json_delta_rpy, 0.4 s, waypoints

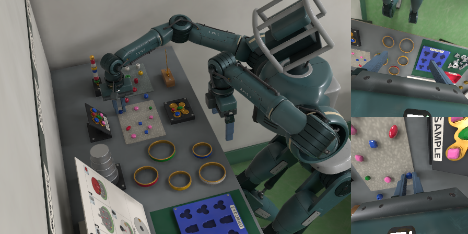R 582 -266 20, 0 0 -100, 100 2 0, 16. L 324 138 230, 0 0 -100, 0 100 0, 110. Base. Camera 675 1144 1227, -15 -72 -67, -96 26 -6

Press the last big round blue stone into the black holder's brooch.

{"right": {"position": {"x": -14.5, "y": 3.9, "z": 20.0}, "grip": 0.00}, "base": {"forward": -0.5, "left": -0.2, "turn_left": 0.0}}
